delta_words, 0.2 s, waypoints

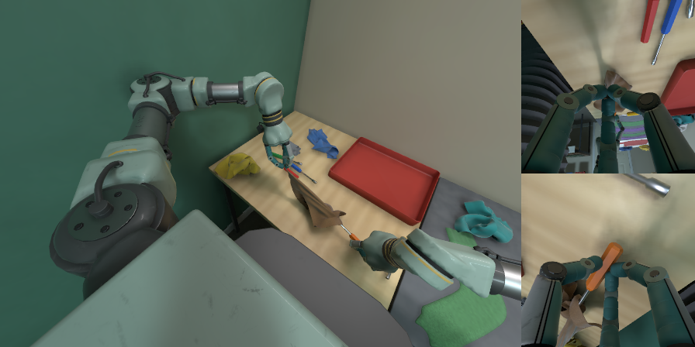R 307 544 158, 8 94 34, -77 27 -58, 10, tips 0 -16 145, 5 9 143, -7 9 143. L 80 441 409, 28 93 -26, 41 13 90, 3, tips 0 8 148, 7 -6 148, -10 -6 147. Base. Camera 590, 0 77 64, 100 0 0

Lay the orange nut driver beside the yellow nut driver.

R right 5 down 2 near 6 cw 1 close 10t500514492i489488491m511488491 L left 1 up 1 away 1 tipaway 0 close 3t500486492i485511490m515508491 B500500500
